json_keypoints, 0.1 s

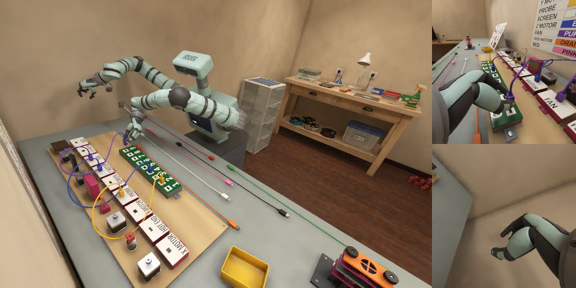R 582 -416 180, 9 -42 -90, 87 -41 27, 17, tips 13 18 104, 13 60 105, 6 37 62. L 566 -47 82, 72 5 -69, 3 -100 -5, 5, tips 14 -26 104, 14 -49 106, 6 -38 53. Base. Camera 897 719 565, -68 -53 -51, -66 74 12
{"right": {"points": [571.1, -365.5, 288.2, 565.5, -408.1, 174.6, 598.1, -423.4, 184.8], "thumb": [12.9, 18.3, 104.4], "index": [13.0, 59.9, 105.5], "middle": [5.5, 36.7, 61.8]}, "left": {"points": [479.8, -53.6, 165.3, 566.3, -59.4, 81.4, 565.5, -34.9, 82.6], "thumb": [14.0, -26.4, 104.3], "index": [14.1, -49.4, 105.6], "middle": [5.6, -37.6, 52.6]}, "base": [0.0, 0.0, 0.000]}

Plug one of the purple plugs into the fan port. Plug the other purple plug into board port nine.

{"right": {"points": [571.2, -365.5, 288.1, 565.5, -408.1, 174.5, 598.1, -423.4, 184.8], "thumb": [13.1, 18.4, 104.4], "index": [13.0, 59.4, 105.4], "middle": [5.5, 36.7, 61.3]}, "left": {"points": [481.5, -53.9, 161.5, 567.6, -56.3, 77.4, 566.9, -36.3, 78.4], "thumb": [15.9, -41.4, 99.2], "index": [16.0, -34.8, 100.0], "middle": [5.6, -37.1, 53.3]}, "base": [0.2, -0.1, 0.000]}
